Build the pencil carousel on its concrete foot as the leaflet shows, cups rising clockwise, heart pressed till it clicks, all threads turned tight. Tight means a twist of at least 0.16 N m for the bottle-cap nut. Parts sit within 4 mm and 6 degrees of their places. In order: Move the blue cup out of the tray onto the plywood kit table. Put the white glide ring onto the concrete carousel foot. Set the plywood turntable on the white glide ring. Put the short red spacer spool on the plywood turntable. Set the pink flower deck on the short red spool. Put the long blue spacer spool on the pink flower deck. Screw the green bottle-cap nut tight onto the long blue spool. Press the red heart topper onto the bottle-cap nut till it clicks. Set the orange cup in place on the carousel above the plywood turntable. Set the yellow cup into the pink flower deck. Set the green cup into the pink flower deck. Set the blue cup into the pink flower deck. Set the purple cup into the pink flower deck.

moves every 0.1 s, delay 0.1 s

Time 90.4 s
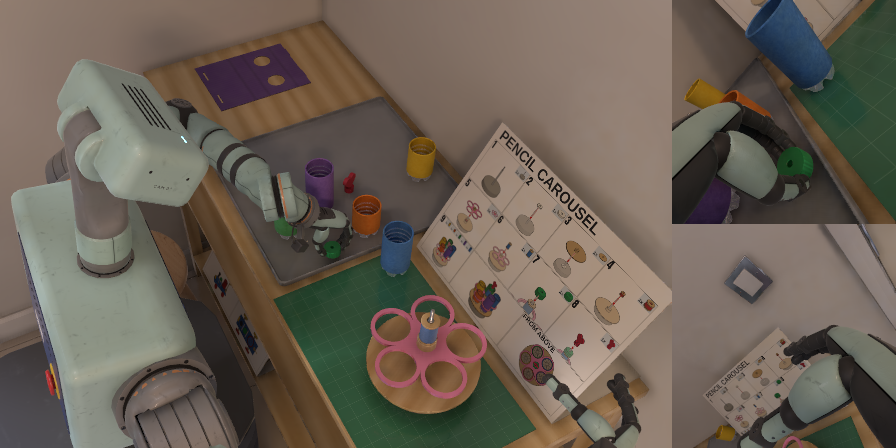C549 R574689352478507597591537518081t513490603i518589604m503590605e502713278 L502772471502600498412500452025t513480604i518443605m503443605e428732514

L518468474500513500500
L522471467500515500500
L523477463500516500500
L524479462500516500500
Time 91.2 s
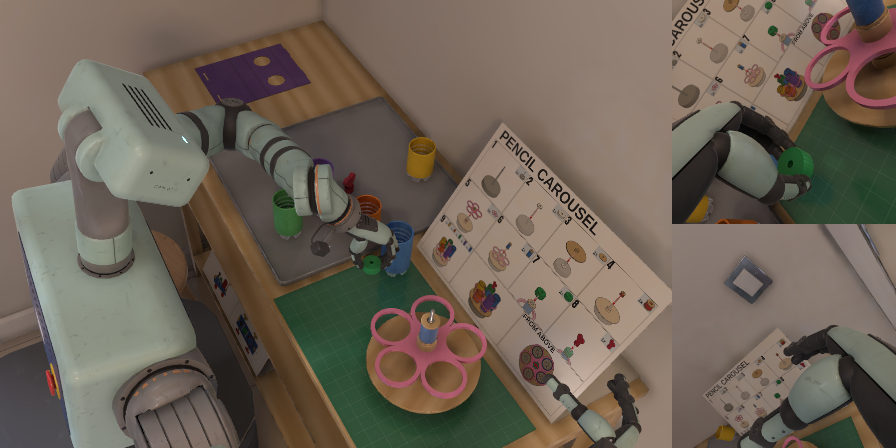C549 R574689352478507597591537518081t513490603i518589604m503590605e502713278 L521749440500600498400500493025t513480604i518443605m503443605e460722499

L518470464500509500500
L518469466500509500500i499510497
L518467467499509499500
L518466467499510499500
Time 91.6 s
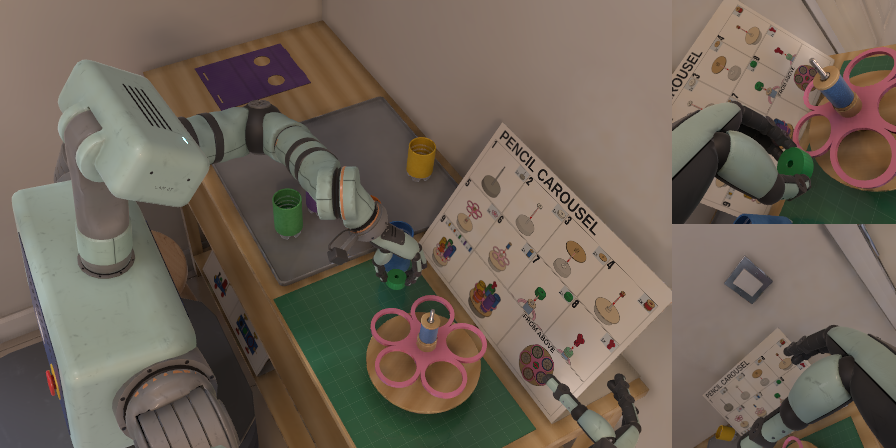C549 R574689352478507597591537518081t513490603i518589604m503590605e502713278 L529738426499600498400499505024t513480604i518443605m503443605e470715491

L517467469499510499500
L515472474500510499500
L512478479500509499500e512492477
L508487485499506499500
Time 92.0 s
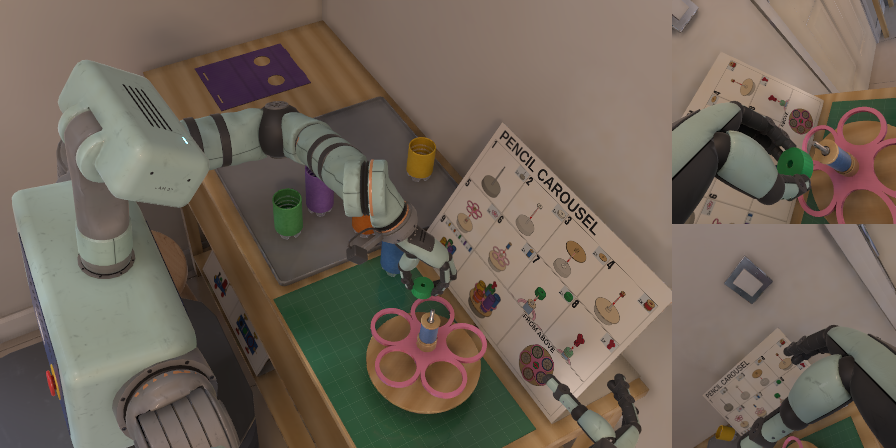C549 R574689352478507597591537518081t513490603i518589604m503590605e502713278 L537725412499600498402499520024t513480604i518444605m503443605e479706479

L505496491499503499500
hold
hold
L498499500
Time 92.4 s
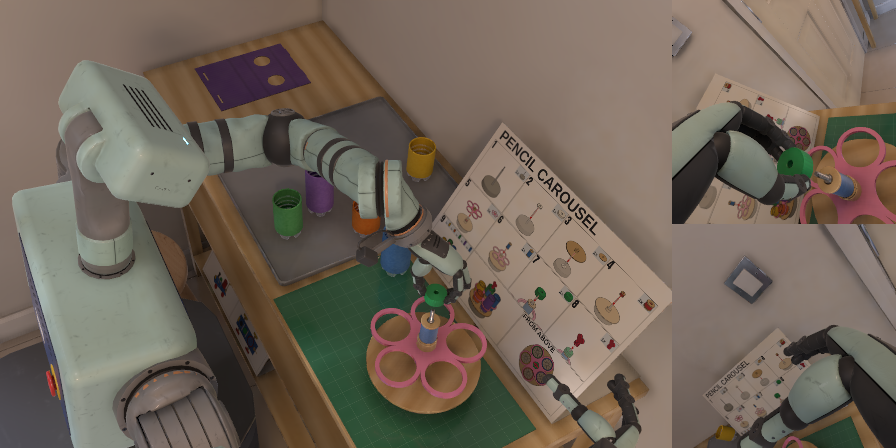C549 R574689352478507597591537518081t513490603i518589604m503590605e502713278 L540722407499600497403500526024t513480604i518444605m503443605e481705474

hold
hold
hold
L498503500500501500500
L498508500
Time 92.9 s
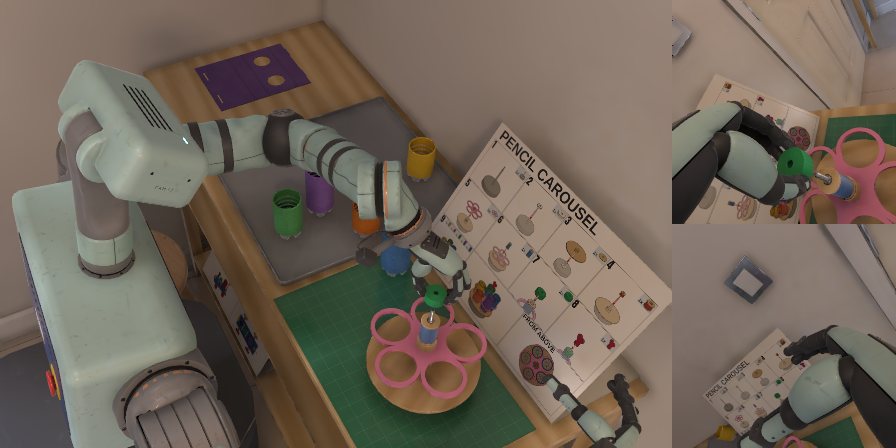C549 R574689352478507597591537518081t513490603i518589604m503590605e502713278 L540722407500600497403500526024t513480604i518444605m503443605e481706474

L498511500
L498511500
L498508500
L498505501
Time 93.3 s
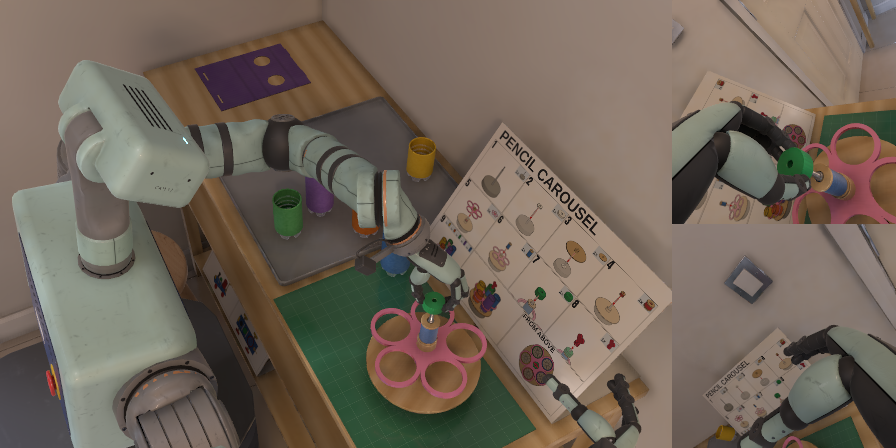C549 R574689352478507597591537518081t513490603i518589604m503590605e502713278 L540727407500600497404500527024t513480604i518444605m503443605e480709474

L498503501
L499502501
L499502500
L498502500
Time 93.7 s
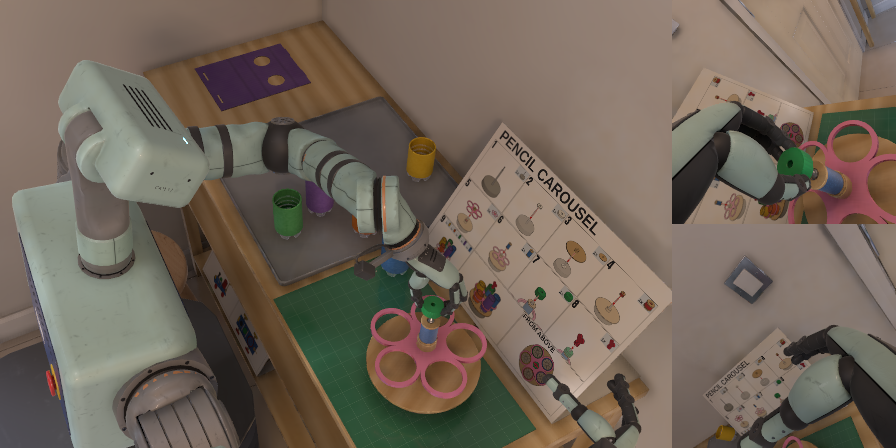C549 R574689352478507597591537518081t513490603i518589604m503590605e502713278 L540729407500600497404500527024t513480604i518444605m503443605e480710474

hold
hold
hold
L499501501
